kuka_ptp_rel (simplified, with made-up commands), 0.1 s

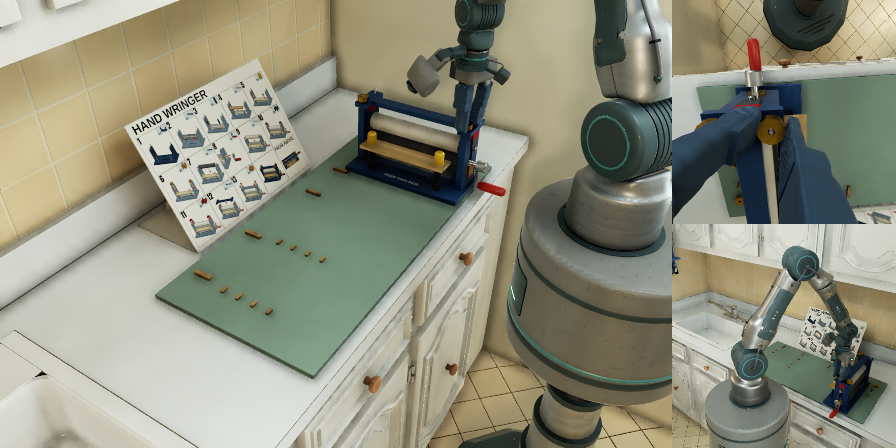R joints 53 23 124 5 34 -16, 298 -335 198, 2 4 -100, 65 76 5, 24. Torso joints 330. Base. Camera 290 936 852, 18 -78 -60, -98 -22 -2

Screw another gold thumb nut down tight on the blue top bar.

PTP_REL {A1 0.12, A2 -0.02, A3 0.05, A4 0.01, A5 -0.73, A6 11.92}
GRIP(19.3)
